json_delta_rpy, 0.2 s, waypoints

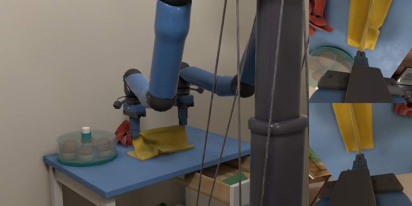R 526 -147 922, 0 0 -100, 100 2 0, 2. L 523 97 917, 1 0 -100, -100 -2 -1, 2. Base. Camera -984 1012 1401, 81 -55 -20, -56 -83 -3

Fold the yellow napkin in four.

{"right": {"position": {"x": -24.1, "y": 0.1, "z": 14.2}, "rotation": {"roll": -0.4, "pitch": -0.6, "yaw": 0.0}, "grip": 0.04}, "left": {"position": {"x": -25.7, "y": 0.4, "z": 17.2}, "rotation": {"roll": 0.1, "pitch": -0.5, "yaw": 0.0}, "grip": 0.04}, "base": {"forward": 0.1, "left": 0.0, "turn_left": 0.0}}
